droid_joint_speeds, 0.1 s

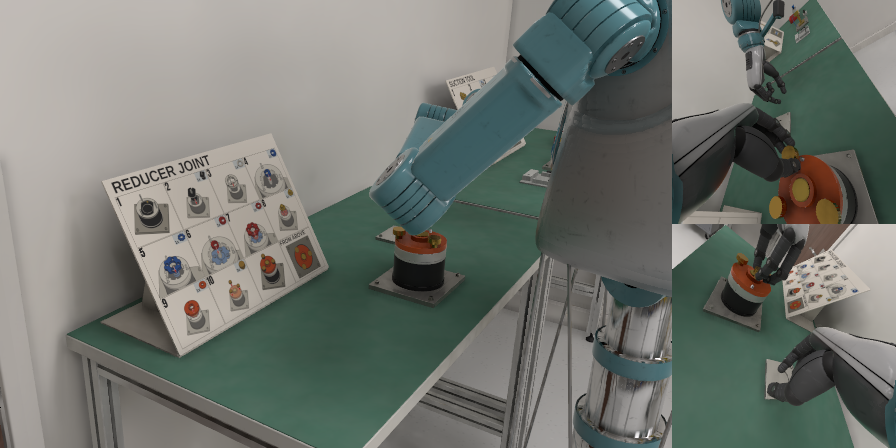R joints 85 21 -134 57 -12 33 91, 528 -146 104, 0 0 -100, 25 97 0, 10, tips 16 29 124, 15 65 126, 7 43 74. L joints 36 24 -58 104 33 -65 14, 420 21 142, 0 0 -100, -68 74 0, 17, tips 15 -29 124, 24 -61 125, 6 -62 125. Torso joints 470. Base. Camera -364 1022 589, 68 -64 -36, -68 -73 3

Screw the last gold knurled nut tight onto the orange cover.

[0.00, 0.00, 0.00, 0.00, 0.00, 0.00, 0.00, 0.89, 0.000, 0.000, 0.000, 0.000, 0.000, 0.000, 0.000, 0.000, 0.000, -0.02, 0.00, -0.01, -0.03, -0.01, 0.04, -0.01, 0.97, 0.000, 0.000, 0.000, 0.000, 0.000, 0.000, 0.000, 0.000, 0.000, 0.000, 0.000, 0.000, 0.00]
